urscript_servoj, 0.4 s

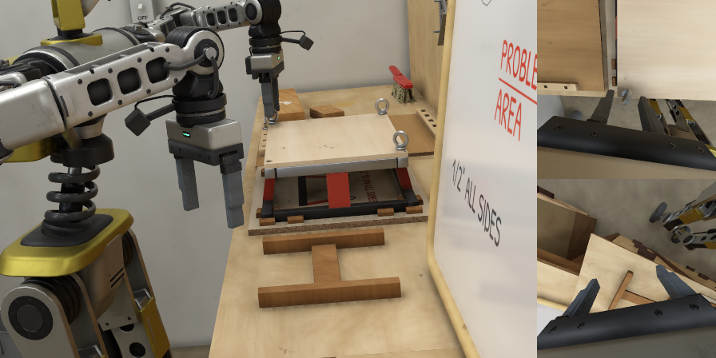R joints 97 72 -85 120 98 -99 -1, 360 -301 163, 0 0 -100, -77 64 0, 99. L joints 70 96 -59 130 99 -97 -145, 284 375 154, 0 0 -100, 2 -100 0, 43. Torso joints 475. Base. Camera 694 -1250 492, -25 93 -28, 97 23 -10
servoj([1.6897, 1.2641, -1.4785, 2.1000, 1.7063, -1.7343, -0.0237]) # right
rq_move(26) # right
servoj([1.2174, 1.6841, -1.0264, 2.2622, 1.7274, -1.6961, -2.5255]) # left
rq_move(156) # left
set_torso([0.475])
set_base([0.000, 0.000, 0.0000])

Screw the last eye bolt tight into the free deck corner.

servoj([1.6885, 1.2641, -1.4793, 2.1009, 1.7050, -1.7328, -0.0230]) # right
servoj([1.3202, 1.6964, -1.0046, 2.2131, 1.7899, -1.8109, -1.7250]) # left
set_base([0.000, 0.000, 0.0003])
